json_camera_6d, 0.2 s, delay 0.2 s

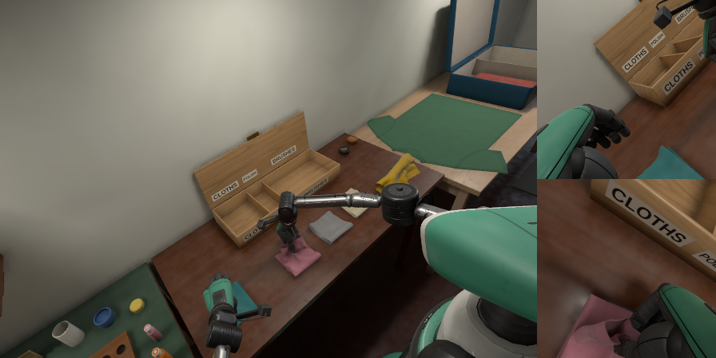R 86 258 1010, 39 90 18, -35 -3 93, 0, tips 14 41 125, 17 54 126, 3 51 125, -13 47 122, -27 48 110. L -114 343 809, 3 48 88, 36 82 -45, 69, tips 15 -5 124, 21 -89 126, 4 -89 126, -13 -90 122, -27 -92 108. Base. Camera 1692, -15 -75 -65
{"right": {"position": [0.086, 0.258, 1.010], "rotation": [-0.848, 0.433, -0.306, -0.353, -0.032, 0.935], "gripper": 0.000, "thumb": [0.014, 0.041, 0.125], "index": [0.017, 0.054, 0.126], "middle": [0.003, 0.051, 0.125], "ring": [-0.013, 0.047, 0.122], "little": [-0.027, 0.048, 0.110]}, "left": {"position": [-0.114, 0.343, 0.809], "rotation": [0.933, -0.328, 0.148, 0.359, 0.815, -0.455], "gripper": 0.069, "thumb": [0.015, -0.005, 0.124], "index": [0.021, -0.089, 0.126], "middle": [0.004, -0.089, 0.126], "ring": [-0.013, -0.090, 0.122], "little": [-0.027, -0.092, 0.108]}, "base": [0.000, 0.000, 0.000]}

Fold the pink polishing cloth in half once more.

{"right": {"position": [0.087, 0.256, 1.012], "rotation": [-0.930, 0.327, -0.168, -0.207, -0.088, 0.974], "gripper": 0.000, "thumb": [0.017, 0.065, 0.115], "index": [0.020, 0.036, 0.119], "middle": [0.005, 0.044, 0.122], "ring": [-0.013, 0.047, 0.122], "little": [-0.027, 0.048, 0.110]}, "left": {"position": [-0.114, 0.343, 0.809], "rotation": [0.933, -0.328, 0.148, 0.359, 0.815, -0.455], "gripper": 0.070, "thumb": [0.015, -0.004, 0.124], "index": [0.021, -0.089, 0.126], "middle": [0.004, -0.089, 0.126], "ring": [-0.013, -0.090, 0.122], "little": [-0.027, -0.092, 0.108]}, "base": [0.000, 0.000, 0.000]}
